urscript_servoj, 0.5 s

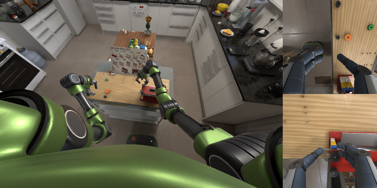R joints -22 33 67 38 -86 110, 612 70 1083, 0 0 -100, 7 -100 0, 36, tips 0 -26 145, 12 26 146, -12 28 147. L joints 40 4 123 29 -97 144, 430 440 1162, 0 0 -100, 99 -13 0, 36, tips 0 27 145, 12 -26 146, -12 -26 147. Torso joints 839. Base. Head 8 62. Camera 99 9 1825, 46 6 -88, 13 -99 0
servoj([-0.3901, 0.5695, 1.1765, 0.6581, -1.5068, 1.9257]) # right
rq_move(183) # right
set_thumb([0.000, -0.026, 0.145]) # right
set_index([0.012, 0.026, 0.146]) # right
set_middle([-0.012, 0.028, 0.147]) # right
servoj([0.6939, 0.0658, 2.1544, 0.5035, -1.6845, 2.5124]) # left
rq_move(182) # left
set_thumb([0.000, 0.027, 0.145]) # left
set_index([0.012, -0.026, 0.146]) # left
set_middle([-0.012, -0.026, 0.147]) # left
set_torso([0.839])
set_base([0.000, 0.000, 0.0000])
set_head([0.1331, 1.0807])

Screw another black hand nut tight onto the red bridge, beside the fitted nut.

servoj([-0.4122, 0.4454, 1.3765, 0.6521, -1.5509, 1.9879]) # right
rq_move(184) # right
set_middle([-0.012, 0.025, 0.146]) # right
servoj([0.6961, 0.0660, 2.1535, 0.5053, -1.6849, 2.5114]) # left
set_thumb([0.000, 0.028, 0.145]) # left
set_middle([-0.012, -0.026, 0.146]) # left
set_base([0.000, 0.000, 0.0005])
